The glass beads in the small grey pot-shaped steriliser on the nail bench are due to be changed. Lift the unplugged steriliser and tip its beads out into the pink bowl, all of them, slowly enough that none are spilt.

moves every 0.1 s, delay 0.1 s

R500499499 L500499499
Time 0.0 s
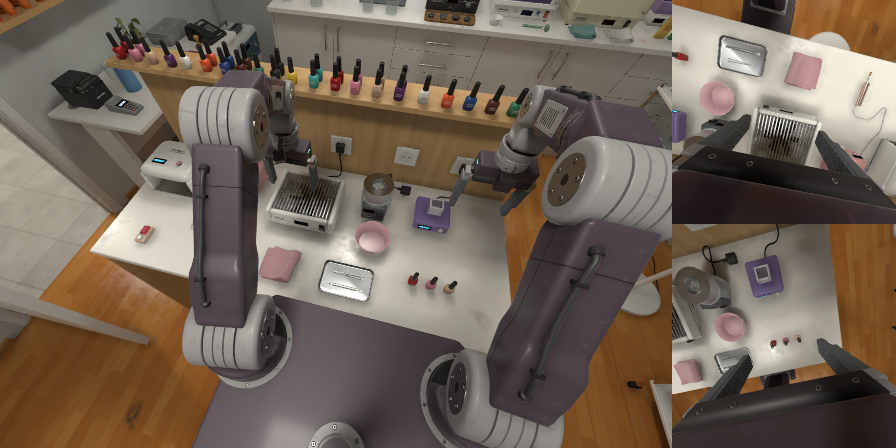C557 R582638349500600500596500474110e562552291 L466652382500600500404500526110e460557324

R500502499 L500502499
R500510499e500510501 L500509498e500510501
R500518498e500518500 L500517498e500518500
R500521498e500523500 L500521499e500523500
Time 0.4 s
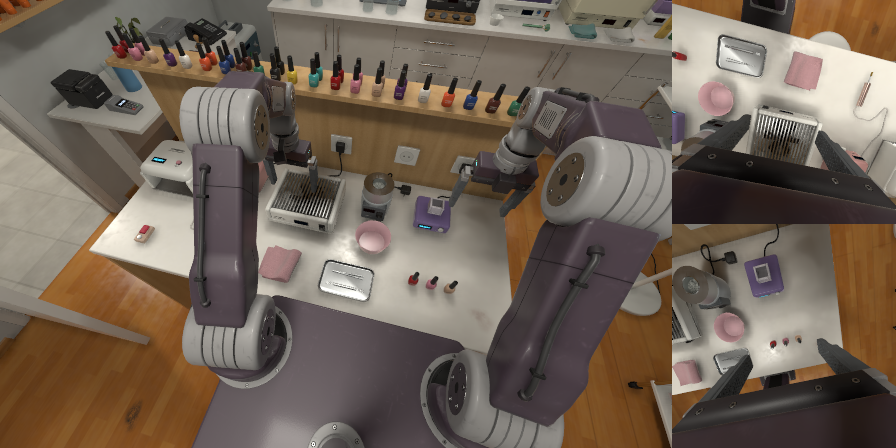C557 R582639349500600500596500474110e562551292 L466653382500600500404500526110e461556324

R500518499e500522500 L500519500e500522500
R499512499e500516500 L500513499e500516500
hold
hold
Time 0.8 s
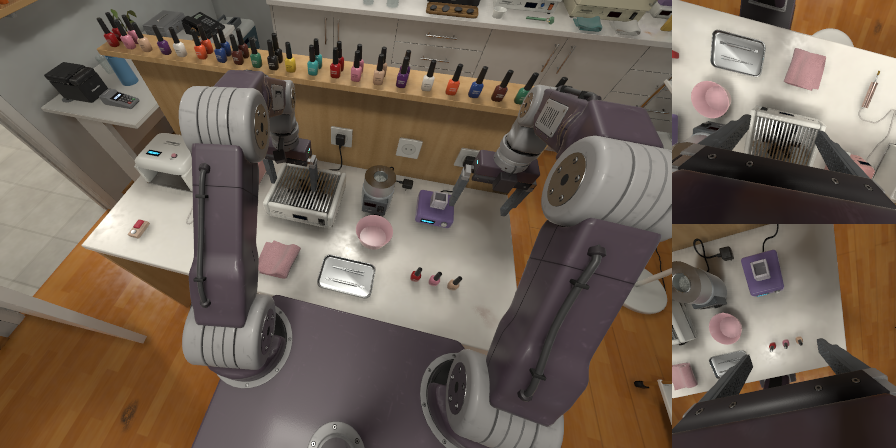C557 R582638349500600500596500474110e562551291 L466652382500600500404500526110e460557324

hold
R500500499
hold
L500500499500501501500
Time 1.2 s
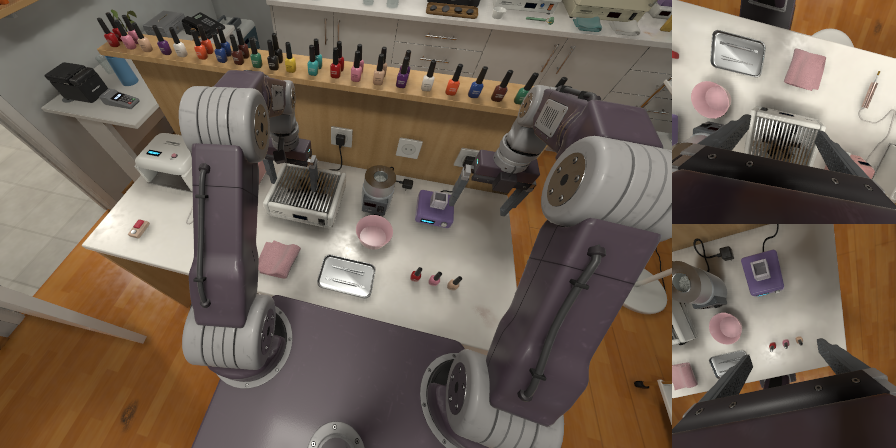C557 R582638349500600500596500474110e562552291 L466652382500600500404500526110e461557324

L502501499501503503500
L506502500501507506500
L511504500501512510500
L515505500502517514500
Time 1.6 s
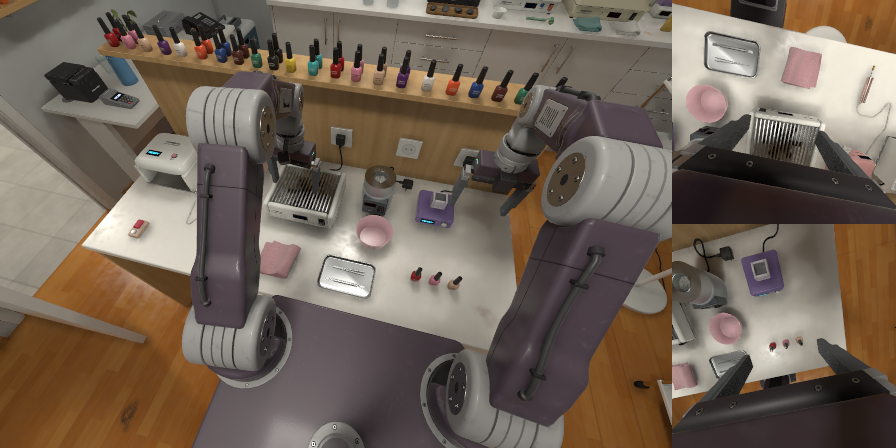C557 R582638349500600500596500474110e562552291 L467653382494600501406494533110e463557324

L519506500503521518500
L521506500503524520500
L522504499503526521500
L523502499503526522500
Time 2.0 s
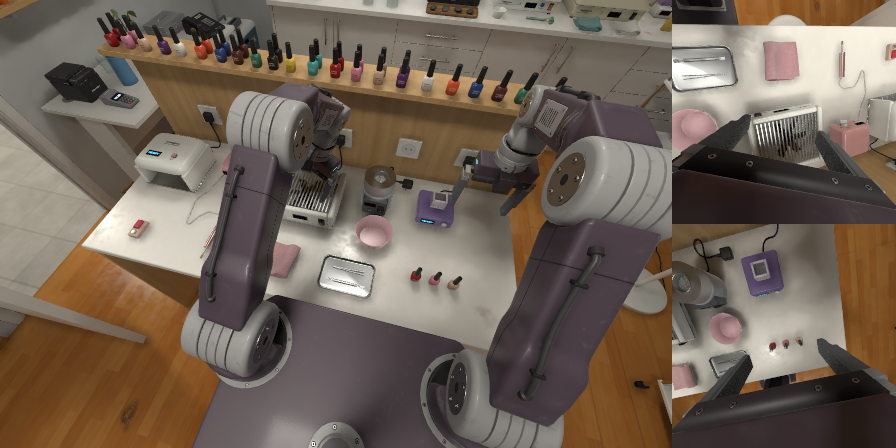C557 R582638349500600500596500474110e561552291 L475656382469595511426469560110e474559323

L523502499503526522500
L524501499503526521500
L524500499503526521500
L524500499503526522500
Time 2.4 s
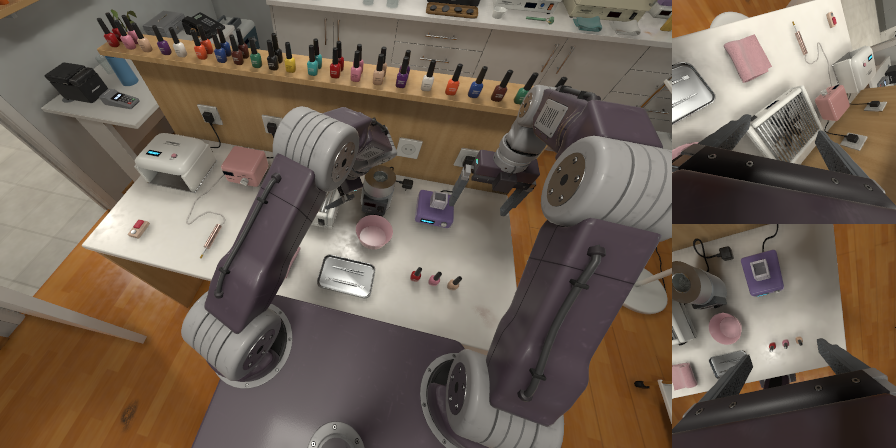C557 R582638349500600500596500474110e561552291 L485657382449580531467448579110e488564320

L525500500503525522500
L526502501503525521500
L526503502503526521500
L526505503503526521500
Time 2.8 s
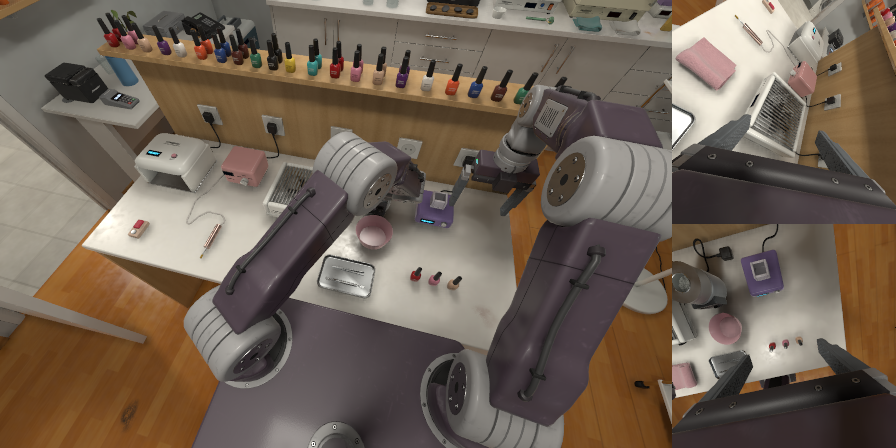C557 R582638349500600500596500474110e561552291 L497658383443560555516442580110e501570315

L528507504503526521500
L529509505503526521500
L529512507503526521500
L529516509503526521500
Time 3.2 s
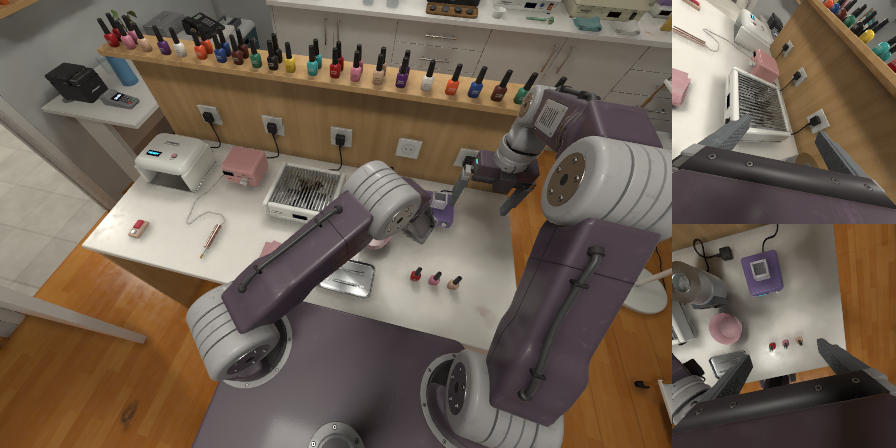C557 R582638349500600500596500474110e561552292 L509661385452540578561451562110e510580311

L530520511503527522500
L530525513503527521500
L530529516503526521500
L528531517502525520500
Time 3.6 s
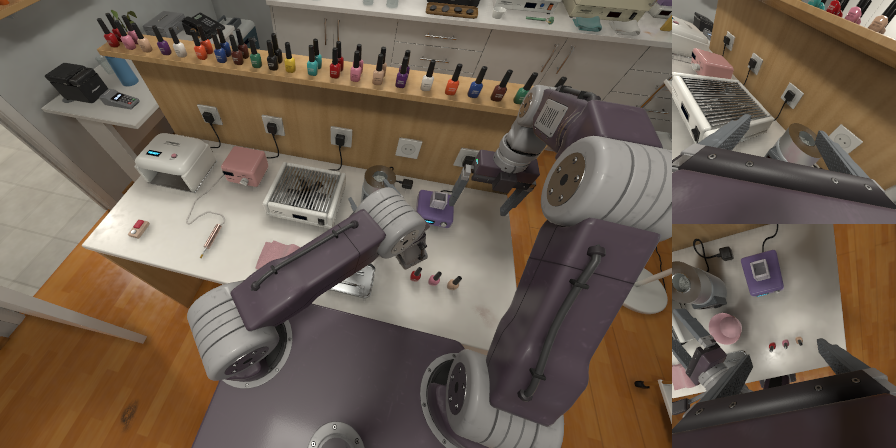C557 R582638349500600500596500474110e561552292 L522671390476524594592475530110e515594310

L524530516502522517500
L519525513502517513500
L513518509501512509500
L506510506500508505500
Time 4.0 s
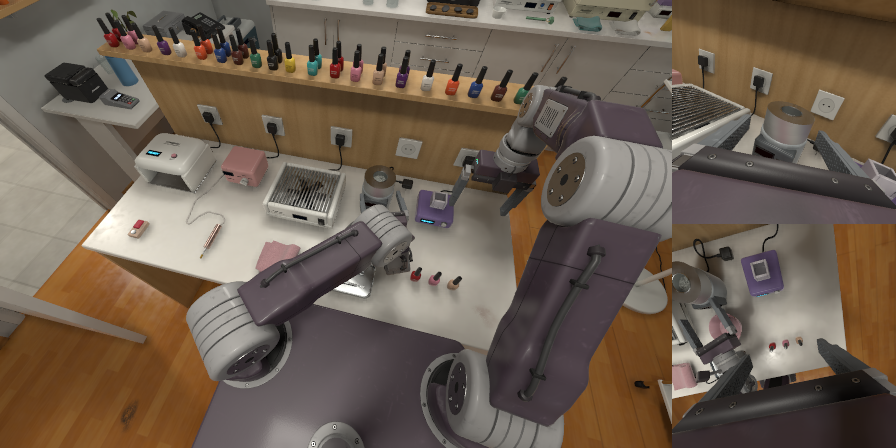C557 R582638349500600500596500474110e561552291 L533683395498518598600497503110e515610314

L501504503
L499500501500501500500
hold
hold
L499499499
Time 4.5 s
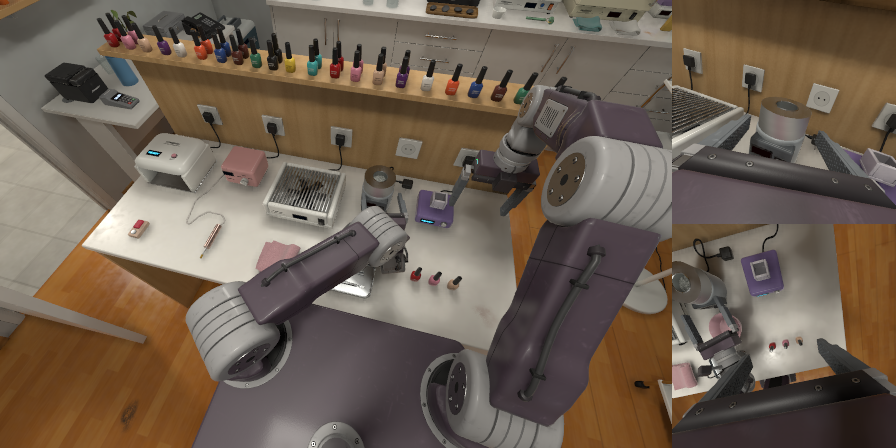C557 R582638349500600500596500474110e561552291 L534684397502518598600500498110e513613315

hold
L499500502
L499500507
L499501514
L499503520
L499504523
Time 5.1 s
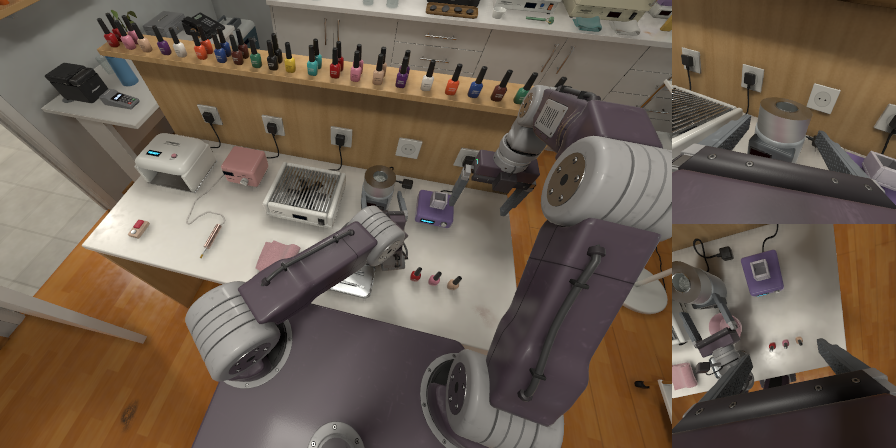C557 R582638349500600500596500474110e561552292 L534685400502518598600500498110e512615317

L499504523
L500504520
L500503518
L499502516
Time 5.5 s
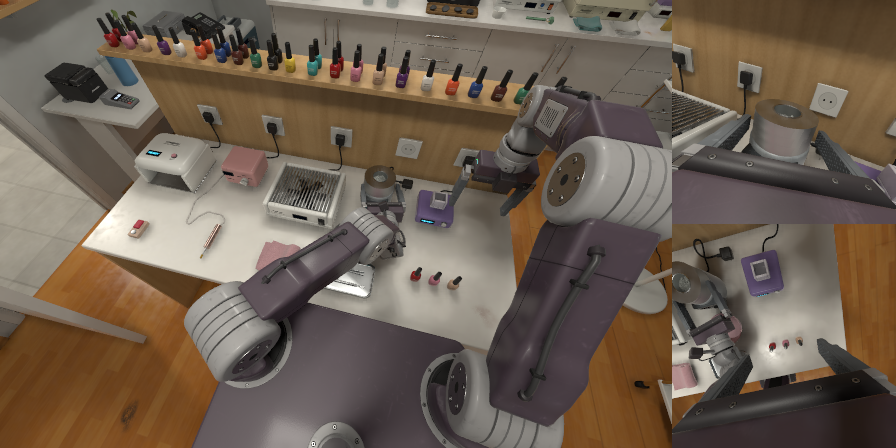C557 R582638349500600500596500474110e561552291 L535687410502518598600500498110e508621320

L499501515
L499502513
L499501512
L499501508
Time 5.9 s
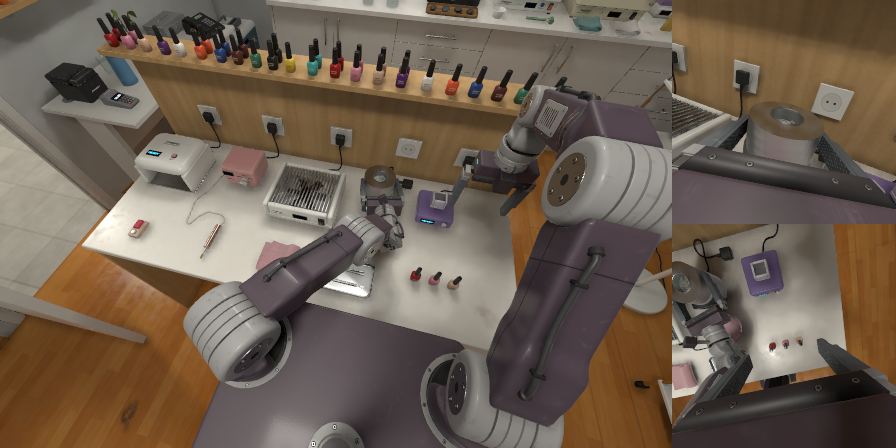C557 R582638349500600500596500474110e561552291 L535688417502518598600500498110e505627321

L499500505
hold
L499499500
hold
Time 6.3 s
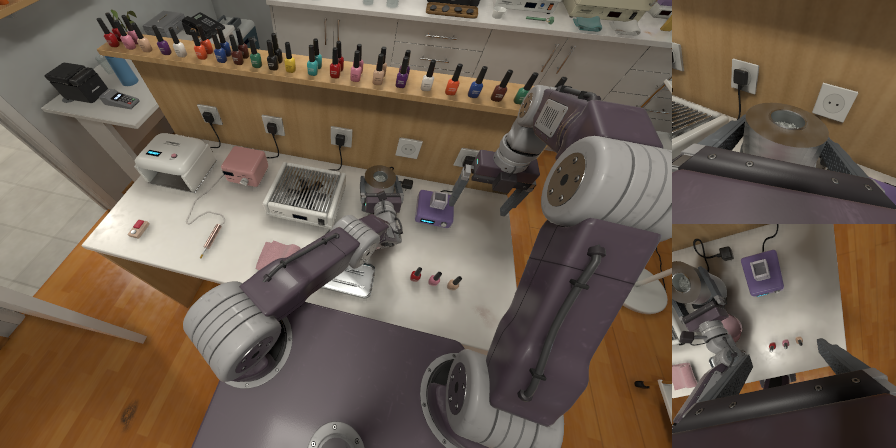C557 R582638349500600500596500474110e561552291 L535689420502518598600500498110e503629322

hold
hold
hold
L498498498
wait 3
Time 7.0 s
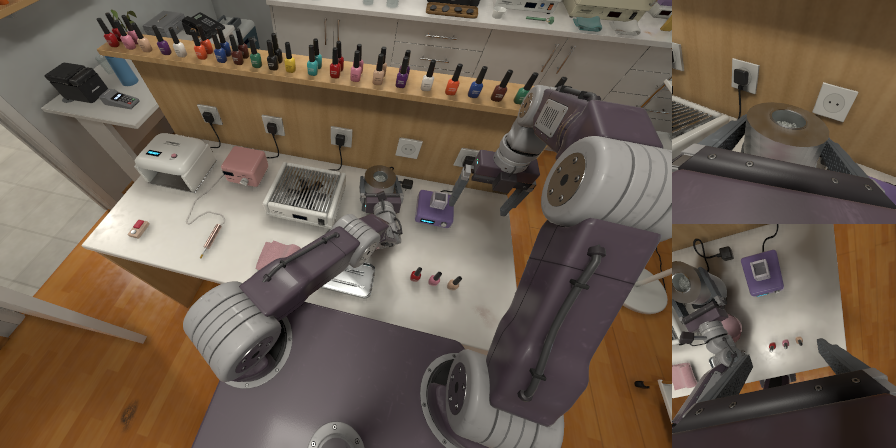C557 R582638349500600500596500474110e561552291 L535689419502518598600500498110e504629322

L499499499501500499460
L499499499501500499460
L499499499500500500490
L499499499500500500490
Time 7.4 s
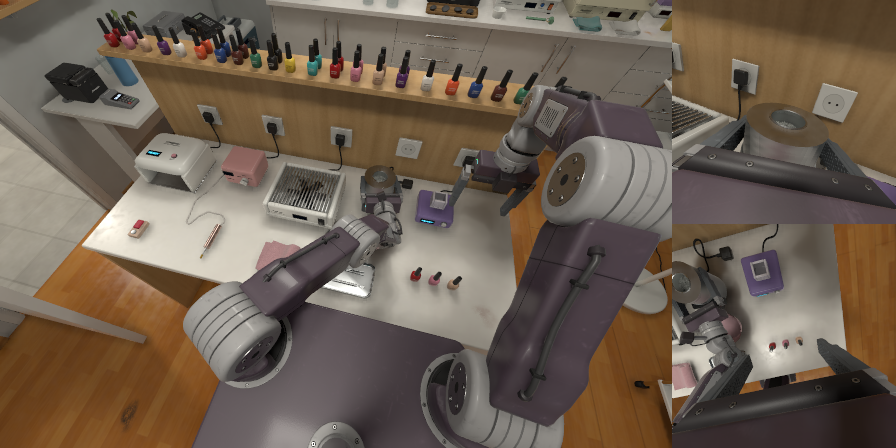C557 R582638349500600500596500474110e561552291 L535689419502517598600500498106e503629322

L498497499500500500490
L498493498
L497485497
L497473495
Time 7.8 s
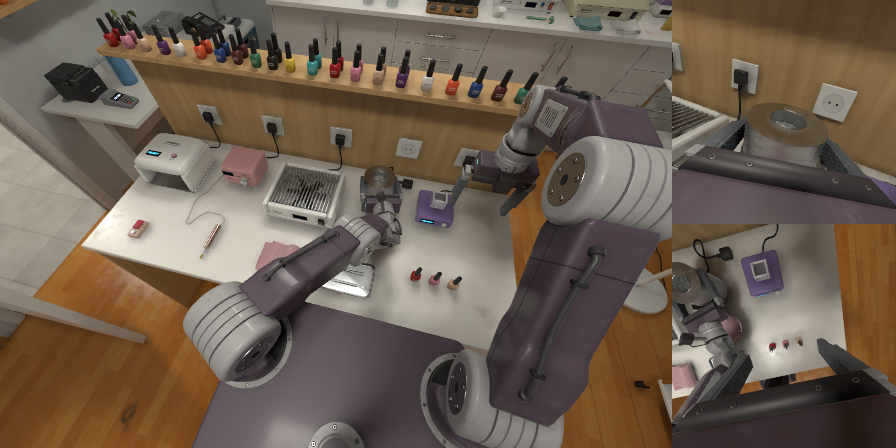C558 R582638349500600500596500474110e561552291 L534688418503518598600500497107e504628321

L495462491501499501500
L493454485501499503500
L490452481501498505500
R499499498 L488453478501498508500
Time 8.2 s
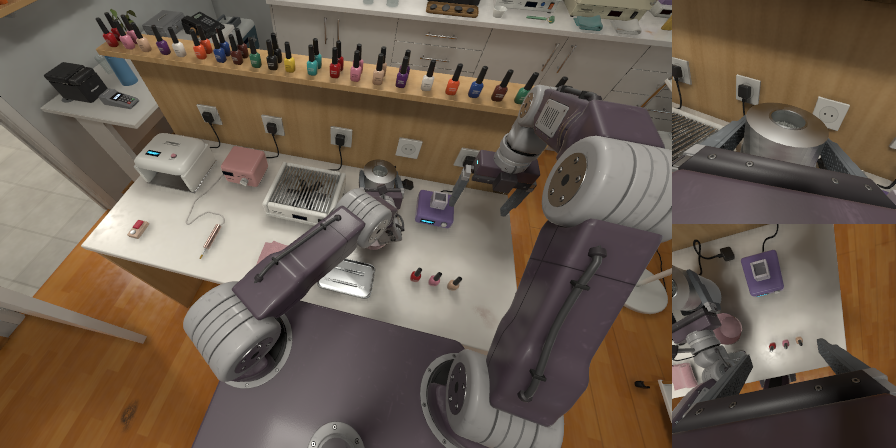C558 R582638349500600500596500474110e561551290 L532675413502520598600504497107e506610323

L485458474500498511500
L483462471499497513500
L482466468499497514500
L481471466499498515500
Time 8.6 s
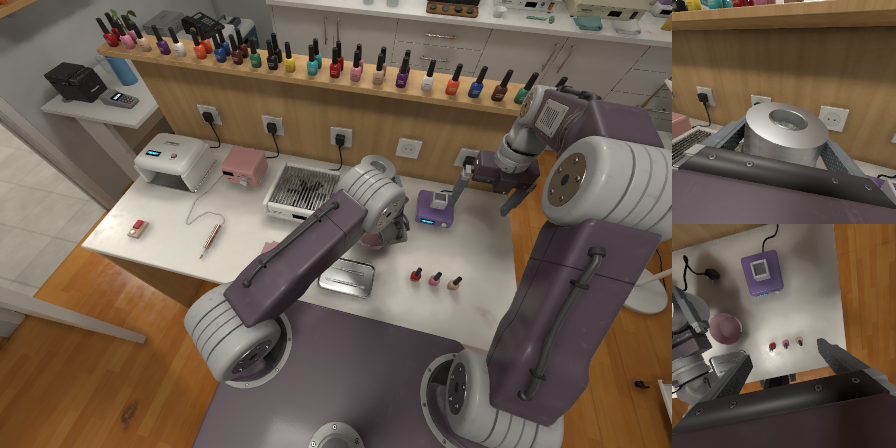C558 R582638349500600500596500474110e561551290 L526660402495523597598521500107e508589318

L481476466499498516500
L481482466498497516500
L482487467498497516500
L483493468498498517500
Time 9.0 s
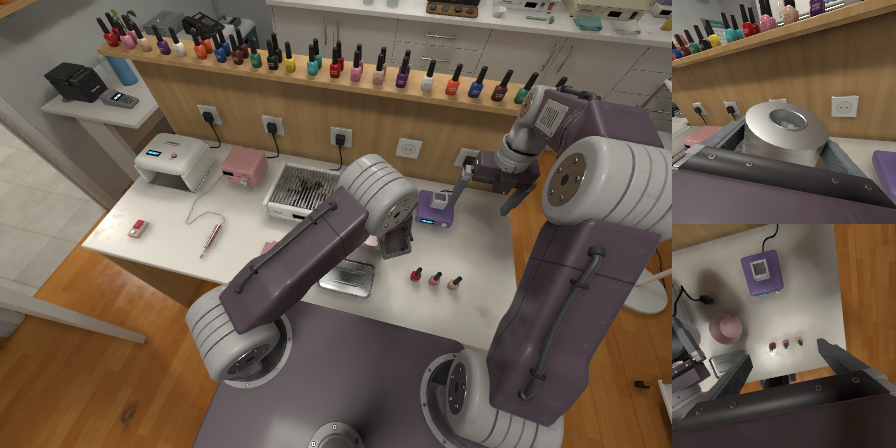C557 R582638349500600500596500474110e561552291 L518653388487525596590543501107e508577310

L484497471498498516500
L486500475498498514500
L489501481499498511500
L493501487500499508500
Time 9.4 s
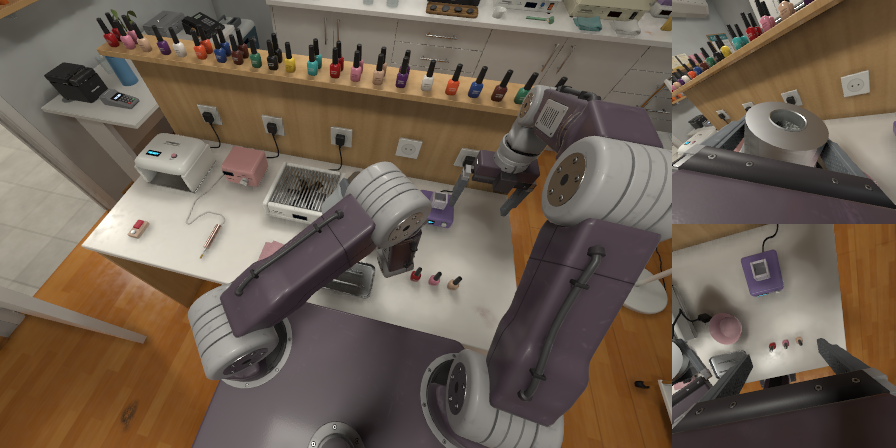C557 R582638349500600500596500474110e561552291 L512654377479526594580561502106e511575305

L495499492500499506500
hold
hold
L499497498
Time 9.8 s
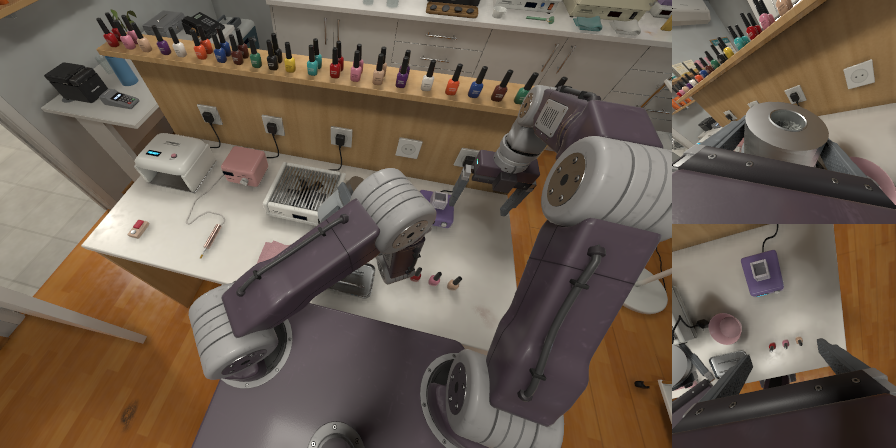C557 R582638349500600500596500474110e561552291 L510655375476525594576565502106e513576303

L499497498501500502500
hold
L499497498500500502500
hold
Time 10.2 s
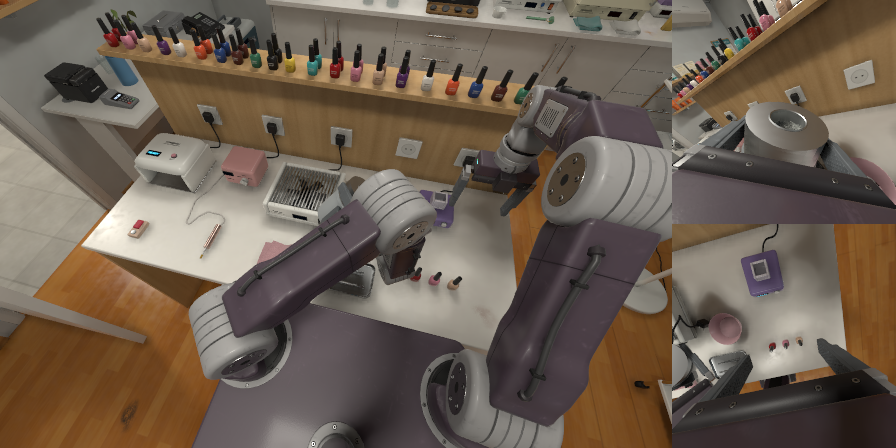C557 R582638349500600500596500474110e561552291 L510655375476524594576565502106e513577303

hold
hold
hold
hold
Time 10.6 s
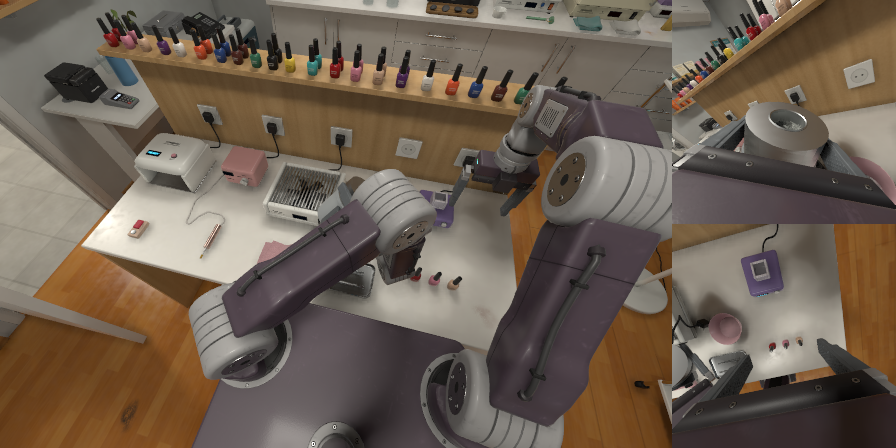C557 R582638349500600500596500474110e561552291 L510655375476525594576565502106e513576303

L499497498499500503500
L499498498498499504500
L499500498497498505500
L499504498497498507500
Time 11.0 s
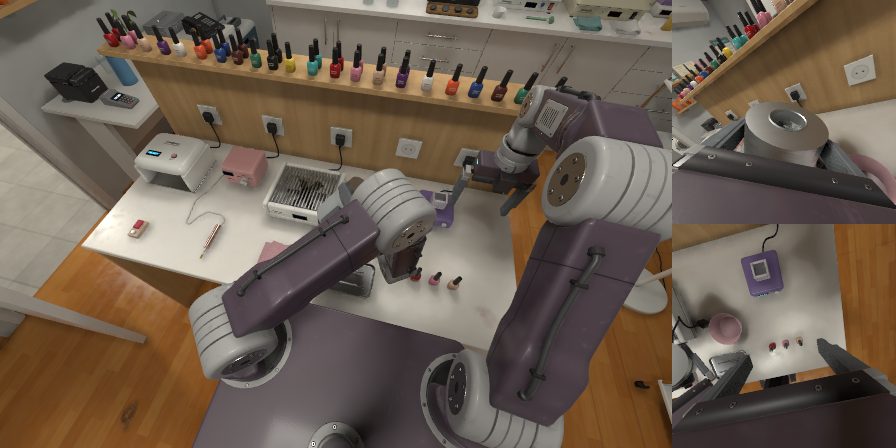C557 R582638349500600500596500474110e561552291 L510655375474526593574568502106e513576303

L500510499496499509500
L501517499496499511500
L501523499496500512500
L502527499496501513500
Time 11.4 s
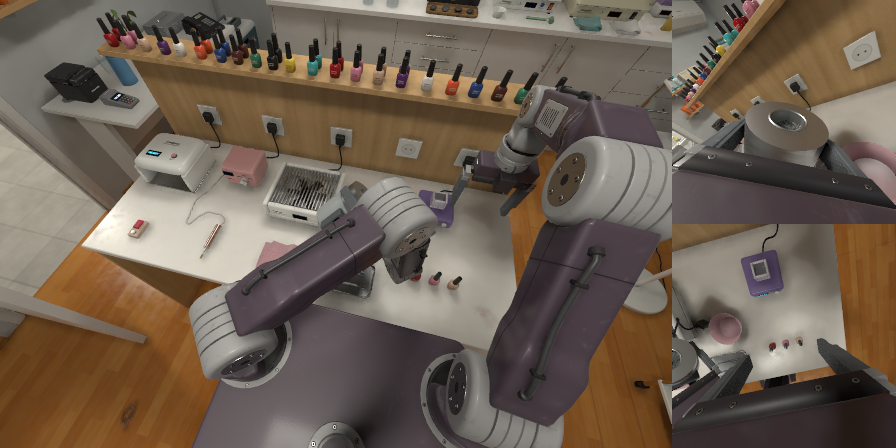C557 R582638349500600500596500474110e561552291 L511662375468527591564577500106e515581304

L502529499496501513500
L502528499496500512500
L502523498496500512500
L502519499496501511500
